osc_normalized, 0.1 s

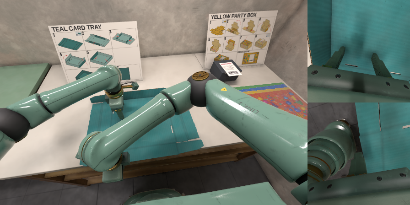R 270 96 793, 1 -1 -100, 100 0 1, 0. L 518 98 795, 0 0 -100, -100 0 0, 69. Base. Head -8 53. Camera 168 -10 1292, 60 -8 -80, -14 -99 0

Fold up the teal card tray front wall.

[0.014, -0.002, -0.001, 0.000, 0.000, 0.000, 1.00, -0.012, 0.001, 0.000, 0.000, 0.000, 0.000, -0.27, 0.000, 0.000, 0.000, 0.000, 0.000]
